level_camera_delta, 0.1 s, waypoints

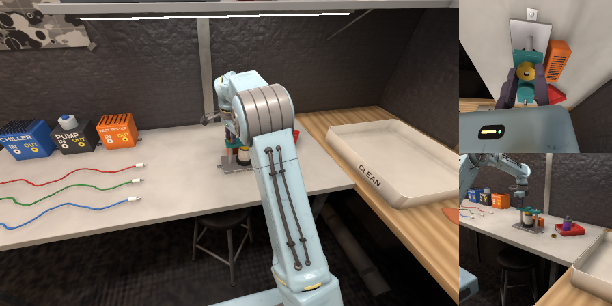R -3 440 634, -1 100 0, -52 0 86, 27. Base. Head -12 40. Camera 1426, 0 64 77, 100 0 0

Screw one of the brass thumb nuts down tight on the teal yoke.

R510500502499580500473 B500500500 E496499
